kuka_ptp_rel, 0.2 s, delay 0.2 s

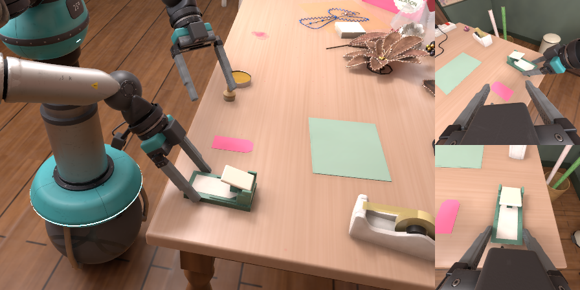R joints 103 77 -123 114 49 -45 59, 468 -339 18, 62 -4 -79, -5 -100 1, 68. L joints 91 14 -94 103 52 -50 54, 458 -175 126, 50 -58 -65, -76 -65 0, 80. Torso joints 104. Camera 594 -892 581, -13 76 -64, 98 19 3

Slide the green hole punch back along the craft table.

R: PTP_REL {A1 -0.71, A2 -4.22, A3 -0.12, A4 -10.79, A5 14.07, A6 5.44, A7 -16.54}
R: GRIP(61.7)
